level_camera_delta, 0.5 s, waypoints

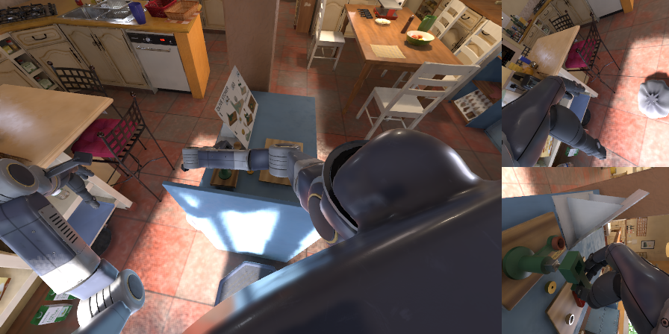R -91 650 487, 60 80 7, -10 -1 99, 13, tips 15 33 124, 23 61 125, 6 60 125, -10 43 56, -22 42 51. L -451 453 233, 0 100 0, 58 0 -81, 96, tips 15 12 123, 21 -106 124, 4 -106 125, -13 -107 122, -28 -104 102. Base. Head -36 56. Camera 1662, 0 83 56, 100 0 0

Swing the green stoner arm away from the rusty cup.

R499499492500521500487t501520493i499490496m501490495r500500500l501499501 L500500500500500500500 B500500500 E500500
